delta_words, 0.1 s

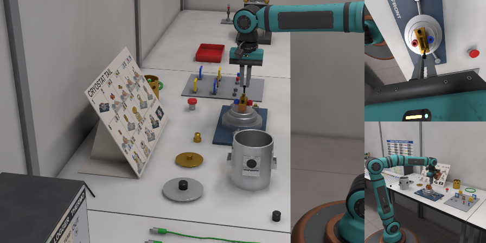R 221 681 1714, 0 100 -2, -98 0 18, 9. Camera 827, 0 44 90, 100 -1 0

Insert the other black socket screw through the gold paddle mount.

R down 10 near 1 tipaway 0 close 9
